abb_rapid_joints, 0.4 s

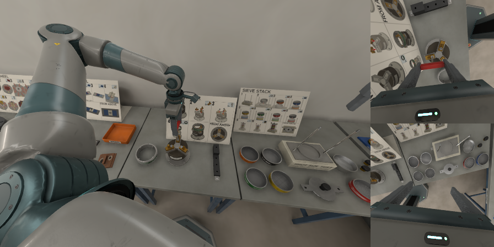R joints 129 45 -108 94 -62 98 -133, 583 -295 474, 0 0 -100, 0 -100 0, 128. L joints 115 55 -121 129 95 -74 -4, 470 282 217, 0 0 -100, -96 -29 0, 74. Torso joints 776. Base. Camera 125 40 682, 60 34 -72, 49 -87 0
T_ROB_R: MoveAbsJ [129.0,44.6,-108.1,93.8,-62.4,98.3,-133.1], vmax, fine, tool0;
T_ROB_R: g_MoveTo 128.0;
T_ROB_L: MoveAbsJ [115.2,54.6,-121.0,128.6,95.1,-73.6,-3.7], vmax, fine, tool0;
T_ROB_L: g_MoveTo 73.8;
Set_torso [776.0];
Set_base [0.0,0.0,0.0];

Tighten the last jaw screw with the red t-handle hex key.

T_ROB_R: MoveAbsJ [129.0,44.5,-108.1,93.7,-62.4,98.3,-133.1], vmax, fine, tool0;
T_ROB_L: MoveAbsJ [113.8,55.0,-119.5,128.8,94.4,-74.3,-63.2], vmax, fine, tool0;
T_ROB_L: g_MoveTo 63.9;
Set_base [0.0,-0.1,0.0];
